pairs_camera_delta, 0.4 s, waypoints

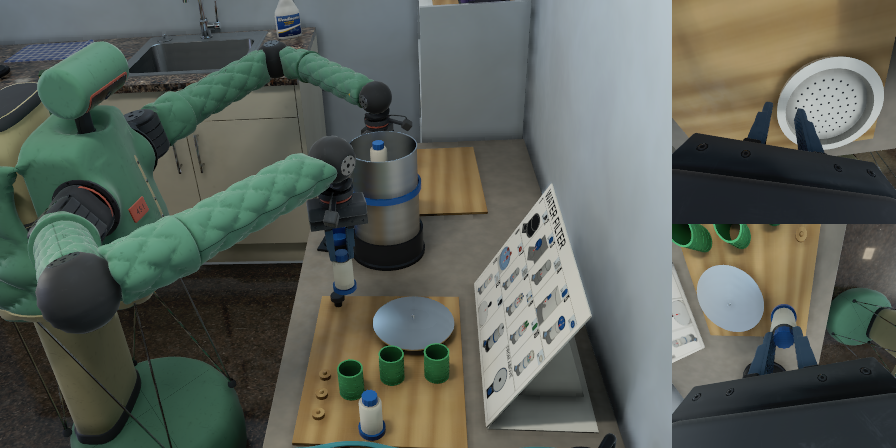R 11 57 1373, 9 84 53, -99 15 -7, 26. L 125 -165 1961, 9 84 53, -49 50 -71, 32. Base. Camera 984, -8 -84 -53

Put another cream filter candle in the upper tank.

R: position x=+13 y=-106 z=+16 rotation rx=-2.9 ry=-28.8 rz=-17.8 grip=-11 | L: position x=-1 y=+0 z=-1 rotation rx=-0.1 ry=+0.5 rz=+0.2 | base forward=+0 left=+0 turn_left=+0.0
